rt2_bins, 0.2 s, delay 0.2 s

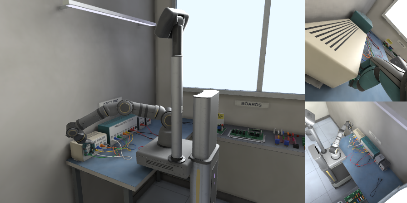R 492 245 54, 8 4 -100, -19 -98 -5, 9, tips 11 27 105, 17 48 105, 2 49 105. Base. Camera -428 993 625, 50 -84 -22, -86 -51 -2

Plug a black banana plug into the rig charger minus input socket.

0 107 129 136 128 125 148 189 127 128 128 128 128 128 128 128 128 128 128 128
